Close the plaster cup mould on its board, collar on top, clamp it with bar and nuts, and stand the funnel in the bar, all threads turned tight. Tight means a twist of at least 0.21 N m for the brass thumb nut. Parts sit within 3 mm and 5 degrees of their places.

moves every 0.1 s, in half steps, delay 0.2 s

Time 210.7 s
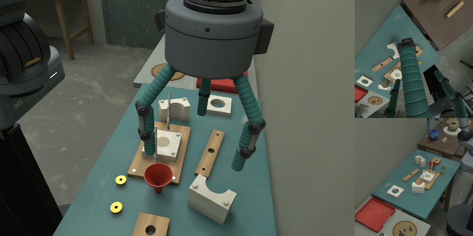C539 R510565317500600501481501402128e457480338

hold
B500505498
B500517493
B500533487
B499547482
B499553480
B499552480
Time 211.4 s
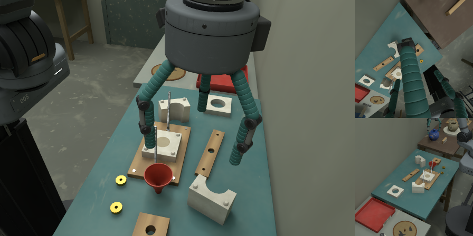C539 R510566322500600501479501402128e458480343

B497544482
B497531487
B499514494
hold
hold
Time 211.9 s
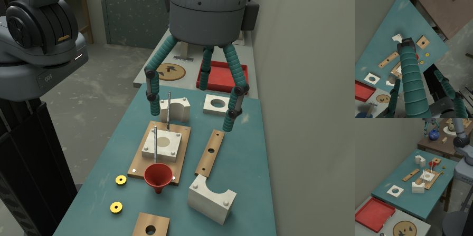C539 R511565338500600500473500404128e460480363

hold
hold
hold
hold
hold
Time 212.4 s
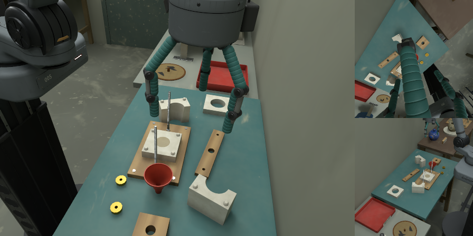C539 R511565337500600500473500404128e460480363

hold
hold
R514528502500506500500
R530558503500510500460
R543582506500514500460
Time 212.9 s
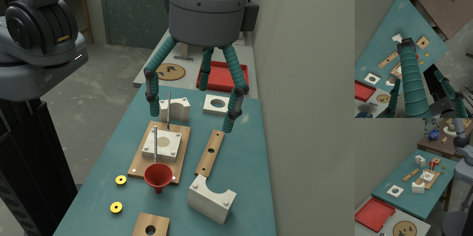C539 R512567337500600500471500404128e461481363

R548590506500518500460
R544594507500518500460
R539598505499518499460
R530602503500516497460
R521604503500514497468
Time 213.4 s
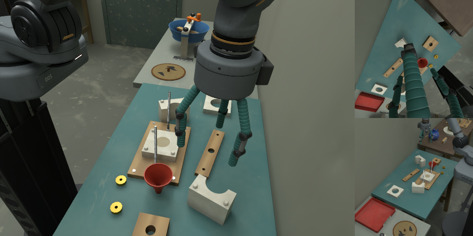C539 R522589339498600501458500409102e474489360

R514604502500512497500
R509600502500510497500
R503584500500508497500
R501564499499506499500
R500536500
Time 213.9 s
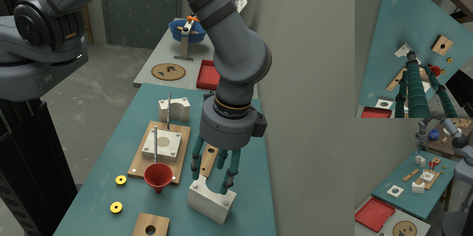C539 R527617339498600502448501415066e487502357

R501514501
hold
hold
hold
R500522500500500497500
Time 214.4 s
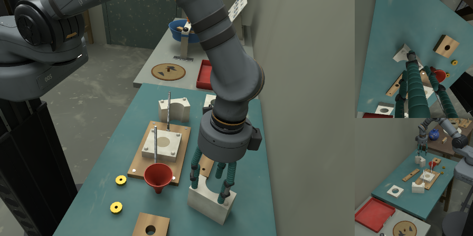C539 R527623339499600501446500416066e491507355

R500542500
R499552499
R500550500499500499500
R500544500
R500534500499500499463
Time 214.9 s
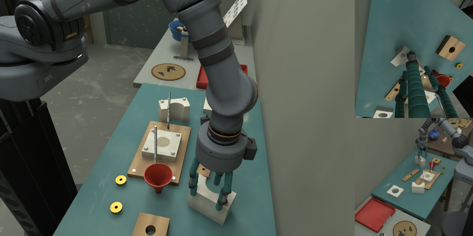C539 R527632339500600501446501416066e493512354

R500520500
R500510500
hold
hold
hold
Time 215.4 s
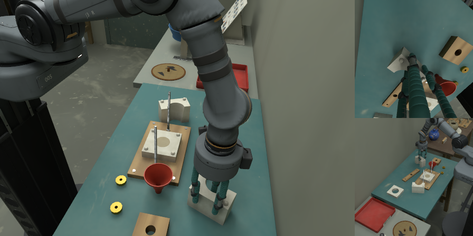C539 R527639339501600500446500416041e495517353

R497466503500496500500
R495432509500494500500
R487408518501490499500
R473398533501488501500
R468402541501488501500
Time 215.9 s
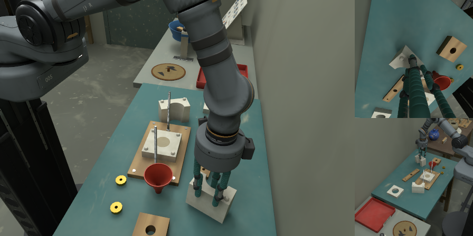C539 R526630340501600500449500414041e493512355

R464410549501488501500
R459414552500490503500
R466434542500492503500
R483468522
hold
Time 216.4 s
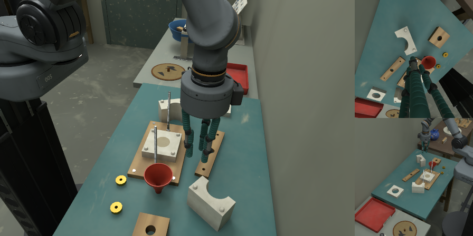C539 R517604352502600500458500409029e479490365

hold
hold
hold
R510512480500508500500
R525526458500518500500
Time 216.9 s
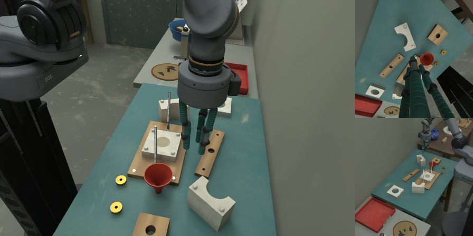C539 R516602353501600500459500409029e476488368

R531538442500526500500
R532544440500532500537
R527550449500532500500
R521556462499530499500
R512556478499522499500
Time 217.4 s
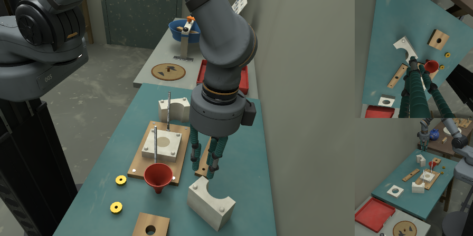C539 R522611341499600501441500419032e483496360

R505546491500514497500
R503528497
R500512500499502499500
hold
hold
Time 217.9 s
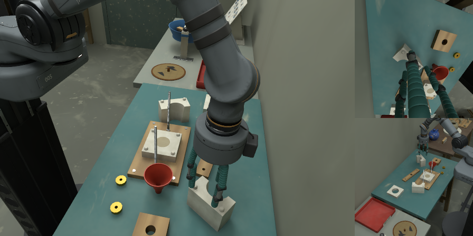C539 R525623337500600501429500429066e489506354

hold
R500520500
R501542501499502499500
R503554500
R501552499
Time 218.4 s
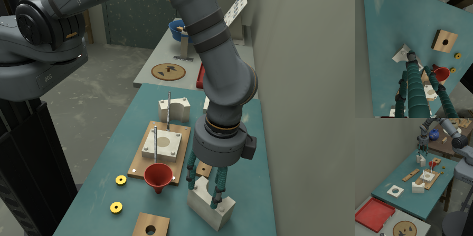C539 R525627337500600500429500430066e491509354

R500544500
R500534500500500500463
R500522500
R500510500
hold
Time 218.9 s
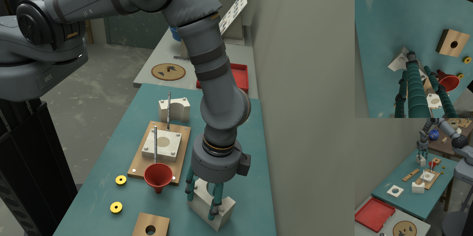C539 R525638337500600500429500430064e494516352

hold
hold
hold
hold
hold
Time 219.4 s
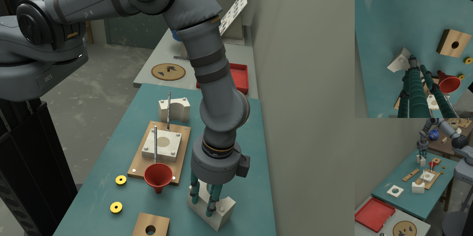C539 R525638337500600500429500430039e495517352

R499468504500494500500
R495432509500488500500
R487406521500484500500
R476398532500484500500
R470400543500484500500
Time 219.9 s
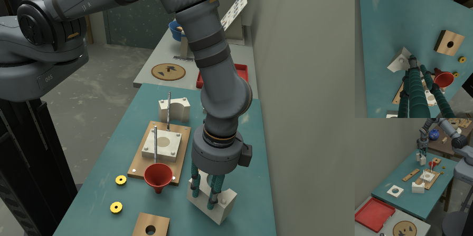C539 R524629338500600500433500426039e492511354

R466404550501482501500
R462410555501482501500
R459412558501484501500
R455416562501486501500
R454420566500484503500
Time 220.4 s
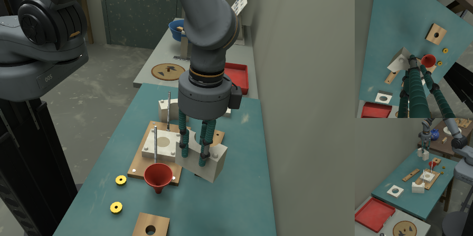C539 R514602352501600499447500415039e474487368

R451428569500482503500
R449436575501482501500
R445456580501480501500
R445480580503478503500
R453520568503476503500
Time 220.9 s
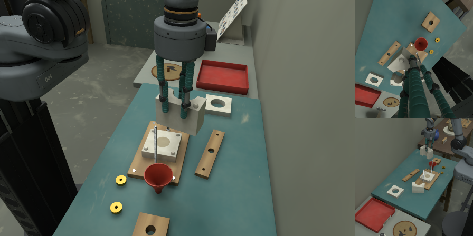C539 R500584371501600499462499407039e454476382

R465556552501478501500
R479586532501482501500
R491598516501486501500
R496596504501492501500
R499588501e591544477
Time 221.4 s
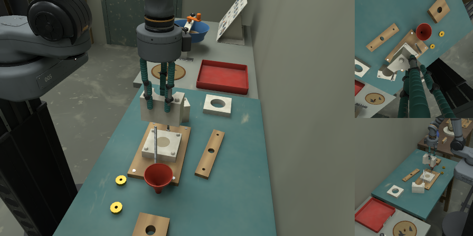C539 R492598383500600499479499402039e455476387

R499578501e578552476
R499566499e561550485
R499548499e543540488
R499528501e522524493
R499510501e508512497
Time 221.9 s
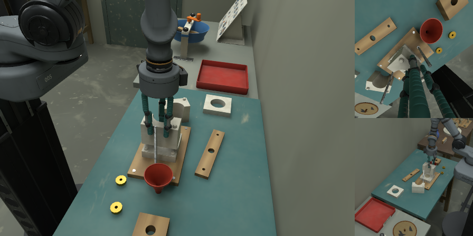C539 R492621383500600500481500402039e481490383

R499502499e500506497
Re500504497
R497500500
hold
hold
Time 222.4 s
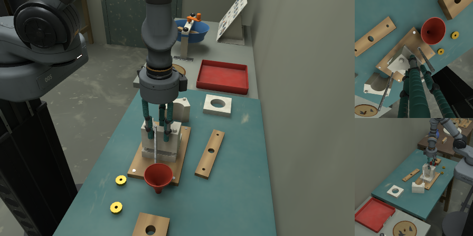C539 R492623383500600500481500402039e482491383

hold
hold
hold
R499500501
hold
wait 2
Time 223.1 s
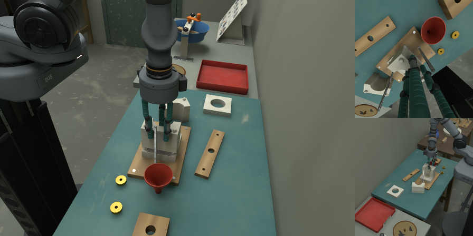C539 R492623383500600500481500402039e482491383

R496504496501500499500e498510490
R494510495e492512485
R493514496e497516489
R494514500e501516496
R500510503
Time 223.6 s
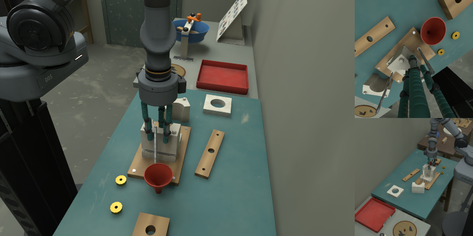C539 R492625382500600500481500402039e481493381

R500508503
Re494506495
R497502500
Re490504493
Re490504493
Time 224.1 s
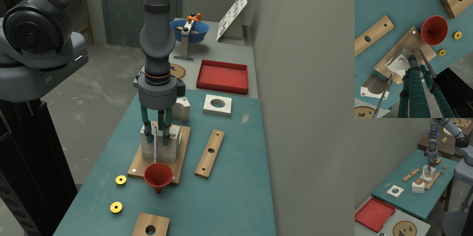C539 R492627383501600500481500402039e482495381

hold
hold
R499504499500500500515
hold
hold
hold
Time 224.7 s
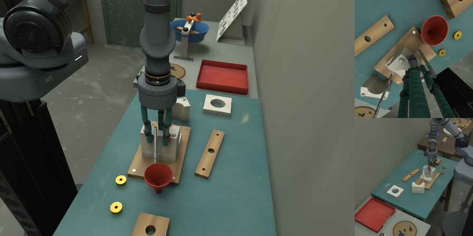C539 R492627383500600500481500402041e483495381

R500496500
R500482500
R501466499
R500458500
R501446511500508500500e464456513
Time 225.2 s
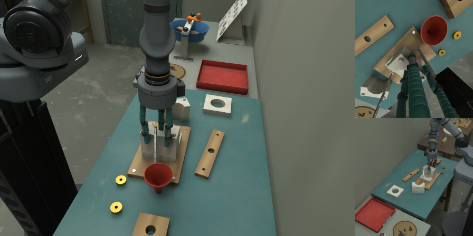C539 R491626383500600500481500402054e482494381

R504428528501518501512e444448520
R510424552500522503500e431456527
R511434572499522501500e442472532
R512450586500522500500e464484540
R517464595500522500500e486492549
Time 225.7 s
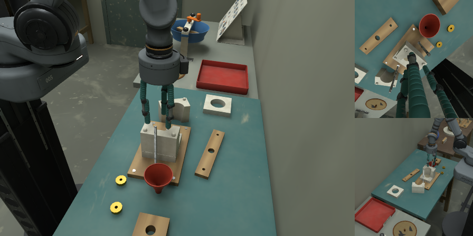C539 R492610388500600501471501404059e468483384

R520478604501522501500e500500557
R519488605501520501500
R517498601500518500500
R517508601500518500500
R517524598501520501500
